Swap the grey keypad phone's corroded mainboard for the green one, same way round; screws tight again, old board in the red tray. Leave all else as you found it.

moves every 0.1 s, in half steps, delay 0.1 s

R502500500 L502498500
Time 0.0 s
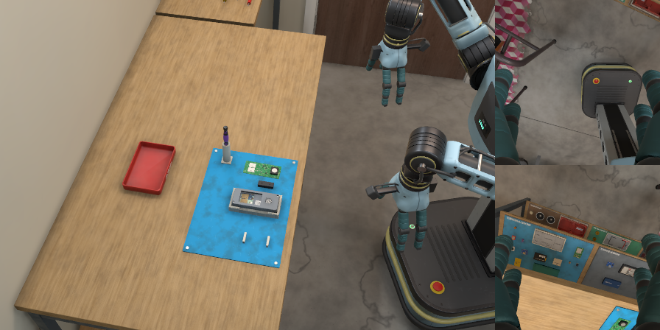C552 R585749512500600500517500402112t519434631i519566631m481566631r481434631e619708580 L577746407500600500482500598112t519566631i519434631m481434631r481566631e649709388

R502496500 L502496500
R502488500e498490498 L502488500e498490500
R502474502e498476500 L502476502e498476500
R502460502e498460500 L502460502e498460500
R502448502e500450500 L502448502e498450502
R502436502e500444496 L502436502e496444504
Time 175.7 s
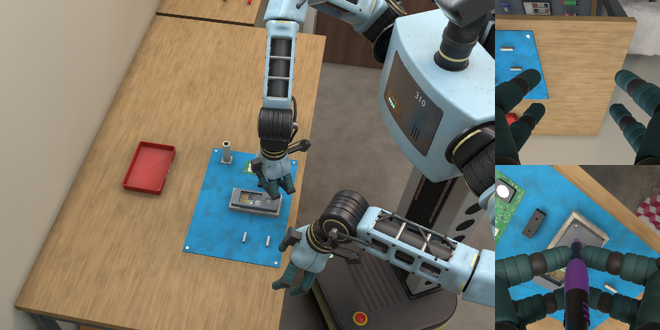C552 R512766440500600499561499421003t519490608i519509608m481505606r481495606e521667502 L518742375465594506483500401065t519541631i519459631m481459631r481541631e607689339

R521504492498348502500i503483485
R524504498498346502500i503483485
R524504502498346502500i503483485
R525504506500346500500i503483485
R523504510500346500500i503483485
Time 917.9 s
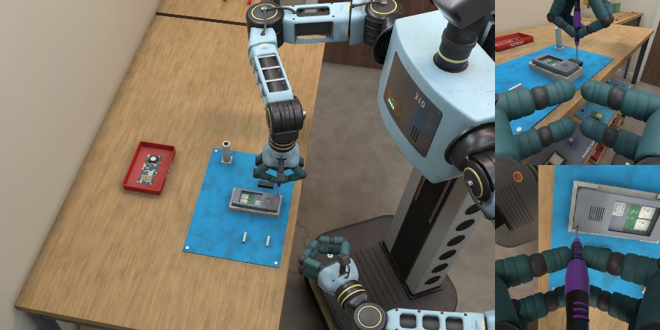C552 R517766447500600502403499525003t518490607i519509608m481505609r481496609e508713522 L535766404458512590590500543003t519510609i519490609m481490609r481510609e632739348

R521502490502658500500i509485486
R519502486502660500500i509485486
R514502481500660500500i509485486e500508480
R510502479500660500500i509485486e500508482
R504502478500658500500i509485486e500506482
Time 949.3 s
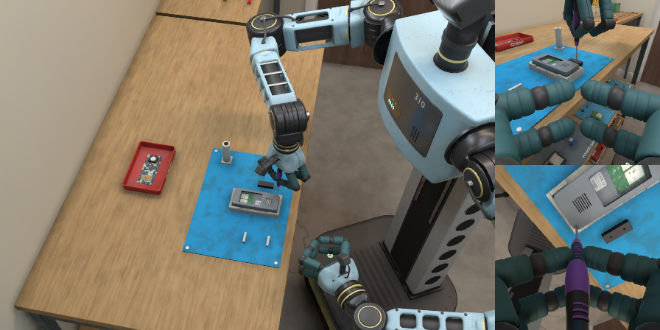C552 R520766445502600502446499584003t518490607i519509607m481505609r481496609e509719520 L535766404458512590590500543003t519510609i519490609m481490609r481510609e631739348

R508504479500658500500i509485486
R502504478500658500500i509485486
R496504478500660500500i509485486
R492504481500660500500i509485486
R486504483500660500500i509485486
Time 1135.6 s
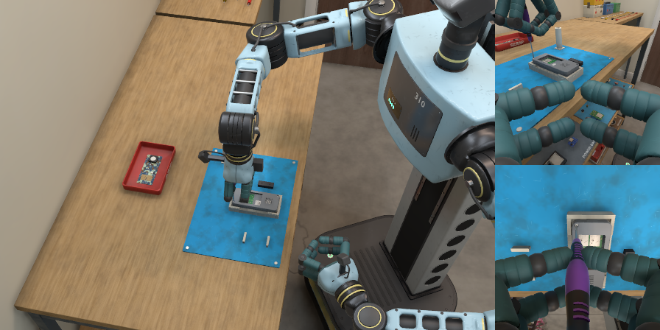C552 R494766438502600501519499598003t518490607i519509607m481505609r481496609e509718512 L535766404458512590590500543003t519510609i519490609m481490609r481510609e631739349

Ri509485486
Ri509485486
Ri509485486
Ri509485486
Ri509485486
Ri509485486
R500502502500502498500i509485486
R500502500500516498500i509485486
R500502498500532498500i509485486
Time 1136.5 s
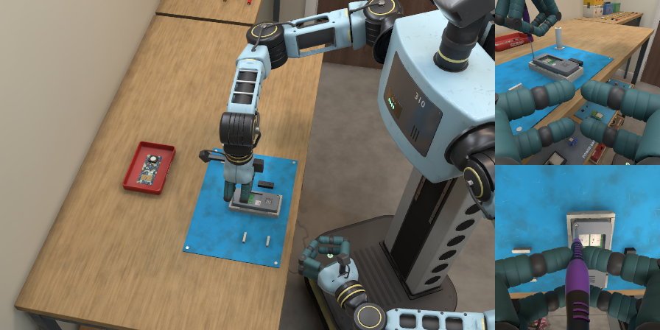C552 R494766437502600501520499598003t518490607i519509607m481505609r481496609e509718511 L535766404458512590590500543003t519510609i519490609m481490609r481510609e631739349

R500502496500544500500i509485486
R497502494500548500500i509485486
R497502494498550500500i509485486
R495502494498550500500i509485486
R496502496498550500500i509485486
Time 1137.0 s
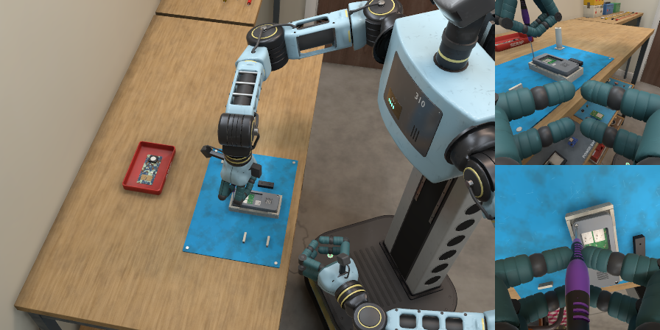C552 R493766436503600500548499588003t518490607i519509607m481505609r481496609e510719511 L535766404458512590590500543003t519510609i519490609m481490609r481510609e631739349

R496502496500550500500i509485486
R496502496500552500500i509485486
R496502496500552500500i509485486
R496502496500552500500i509485486
R496502496500550500500i509485486
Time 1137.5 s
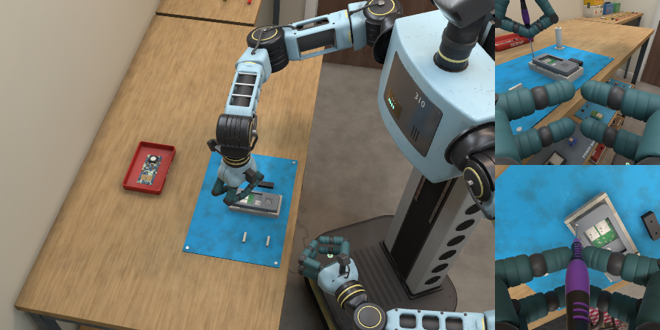C552 R492766435502600499576499565003t518490607i519509607m481505609r481496609e510719509 L535766404458512590590500543003t519510609i519490609m481490609r481510609e631739349

R494502499500550500500i509485486
R494502499498550500500i509485486
R492500499498550500500i509485486
R494500499498550500500i509485486
R494502499500550500500i509485486
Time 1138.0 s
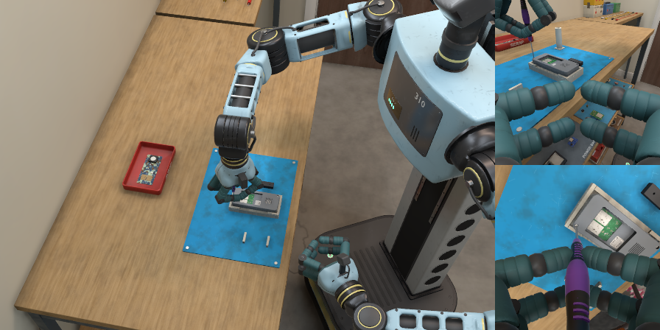C552 R491766434502600498593499536003t518490607i519509607m481505609r481496609e510720509 L535766404458512590590500543003t519510609i519490609m481490609r481510609e631739349

R494502501500550500500i509485486
R492502501500552500500i509485486
R492502503498548500500i509485486
R494502503498534500500i509485486
Ri509485486
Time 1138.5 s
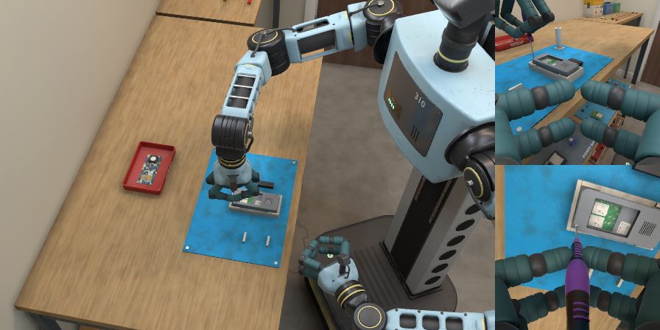C552 R489766434501600498600499502003t518490607i519509607m481505609r481496609e510720508 L535766404458512590590500543003t519510609i519490609m481490609r481510609e631739349

Ri509485486
Ri509485486
R502502502500500500500i509485486
Ri509485486
Ri509485486
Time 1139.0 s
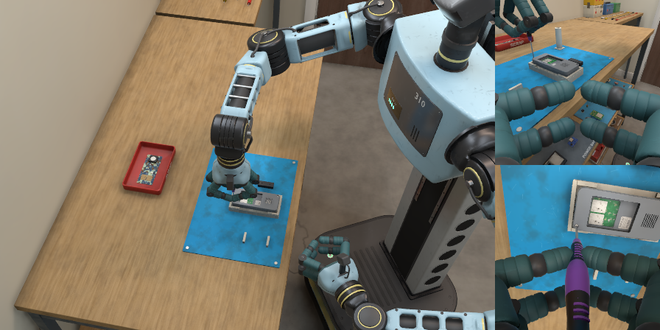C552 R489766434501600498600499497003t518490607i519509607m481505609r481496609e510720508 L535766404458512590590500543003t519510609i519490609m481490609r481510609e631739349

Ri509485486
Ri509485486
Ri509485486
Ri509485486
Ri509485485
Ri509485485
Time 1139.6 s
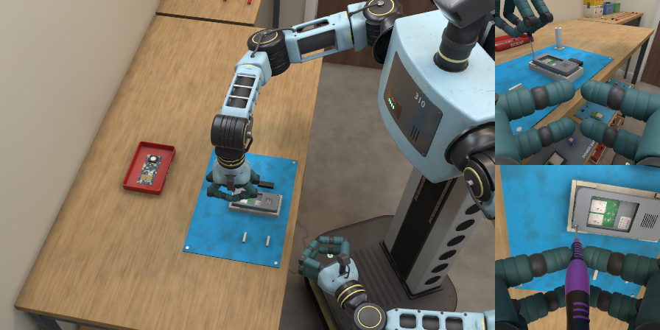C552 R489766434501600498600499497003t518490607i519509607m481505609r481496609e510720508 L535766404458512590590500543003t519510609i519490609m481490609r481510609e631739349

Ri509485486
R498500502498512500500i509485486
R496500502498528500500i509485486
R494502503498540500500i509485486
R492502503500548500500i509485486
R492502503500550500500i509485486
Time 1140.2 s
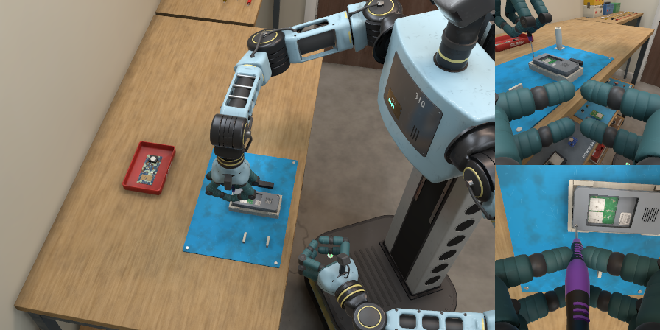C552 R488766434501600497598499482003t518490607i519509607m481505609r481496609e510721508 L534766404458512590590500543003t519510609i519490609m481490609r481510609e631739349

R492502505500550500500i509485486
R492502505500550500500i509485486
R493502507500550500500i509485486
R493502507500550500500i509485486
R495502509498550500500i509485486
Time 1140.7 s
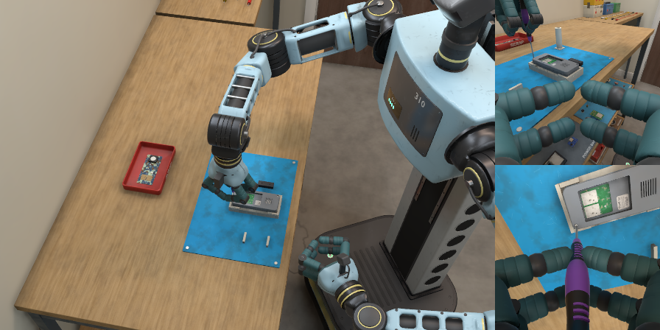C552 R487766434500600498586499449003t518490607i519509607m481505609r481496609e510721508 L535766404458512590590500543003t519510609i519490609m481490609r481510609e631739349

R495500509498552502500i509485486
R495500509500552502500i509485486
R495500509500552500500i509485486
R495502509500550500500i509485486
R497502508500550500500i509485486
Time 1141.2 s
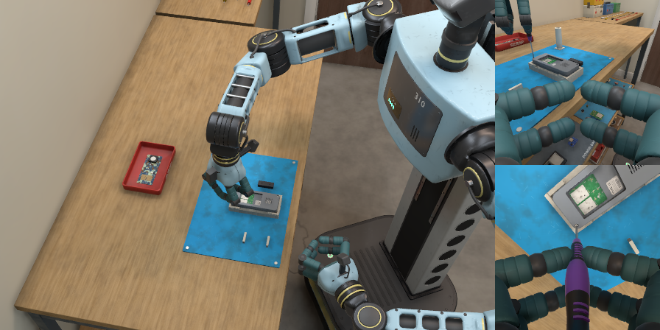C552 R485766435499600498563499422003t518490607i519509607m481505609r481496609e511722508 L534766404458512590590500543003t519510609i519490609m481490609r481510609e631739349

R497502510500550500500i509485486
R497500510500550500500i509485486
R497502510498550500500i509485486
R499502510498550502500i509485486
R499502510500550502500i509485486
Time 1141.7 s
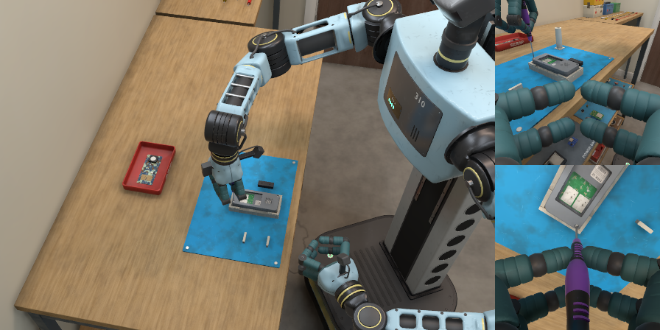C552 R485766437498600498533499406003t518490607i519509607m481505609r481496609e511723509 L535766404458512590590500543003t519510609i519490609m481490609r481510609e631739349

R501502508500538502500i509485486
R501502506500524500500i509485486
Ri509485486
Ri509485486
Ri509485486
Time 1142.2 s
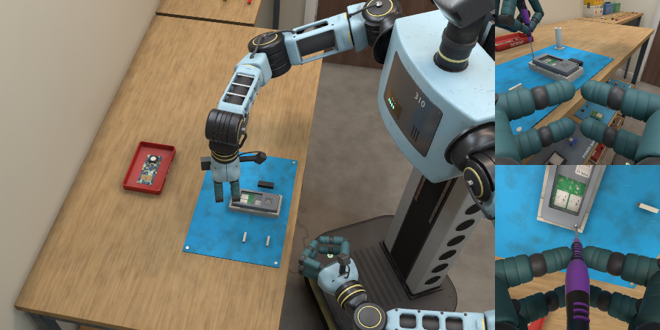C552 R484766437498600498513499401003t518490607i519509607m481505609r481496609e511724510 L535766404458512590590500543003t519510609i519490609m481490609r481510609e631739349

Ri509485486
Ri509485486
Ri509485486
Ri509485486
Ri509485486
Ri509485486
Ri509485486
Ri509485486
Ri509485486
Ri509485486
Ri509485486
Ri509485486
Ri509485486
Ri509485486
Ri509485486
Ri509485486
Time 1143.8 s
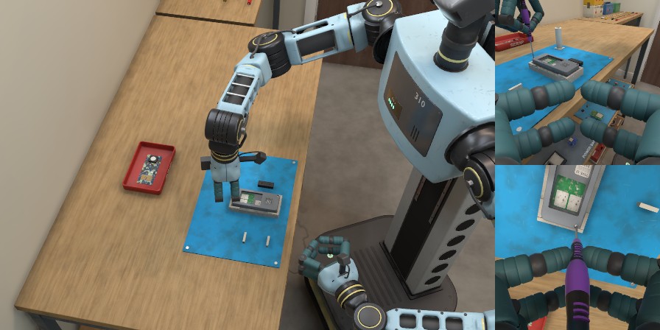C552 R484766438498600498512499401003t518490607i519509607m481505609r481496609e511724510 L535766404458512590590500543003t519510609i519490609m481490609r481510609e631739349

R500500502i509485486
R500494502i509485486
R500490502500496500500i509485486
R502488500500486500500i509485486
R504490498500468500500i509485486
R507494491500430500500i509485486
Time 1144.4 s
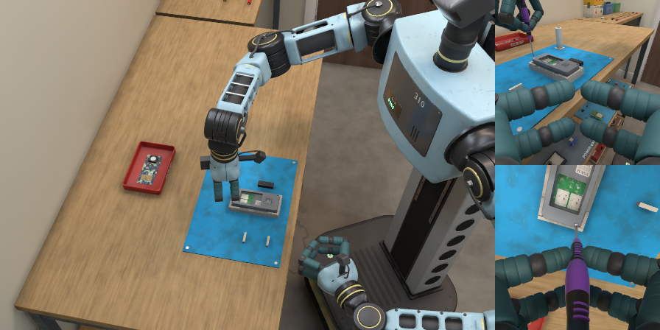C552 R484764437498600499516499401003t518490607i519509607m481505609r481496609e511723509 L534766404458512590590500543003t519510609i519490609m481490609r481510609e631739349

R509496487500392500500i509485486
R513496485498364500500i509485486
R517496486498352500500i509485486
R521496490498350500500i509485486
R524496494498348500500i509485486
